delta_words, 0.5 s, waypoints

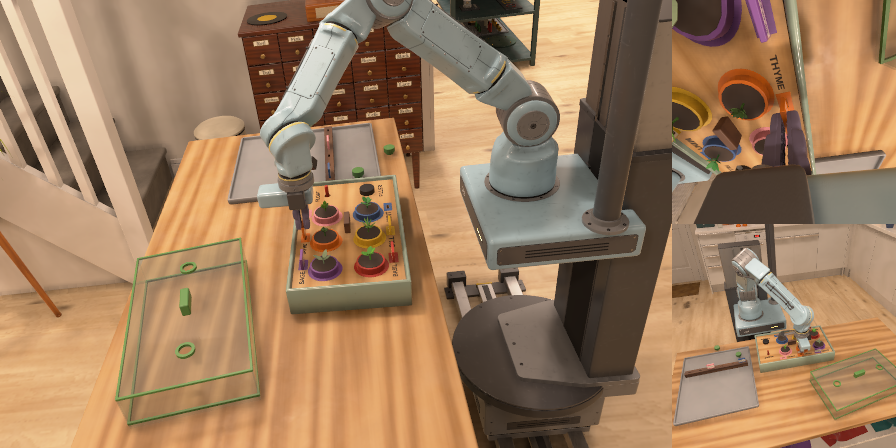R -141 668 976, 0 100 0, -100 0 2, 4. Base. Camera 760, -6 57 82, 99 11 0

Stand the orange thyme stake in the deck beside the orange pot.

R right 1 down 11 close 4 B500500500
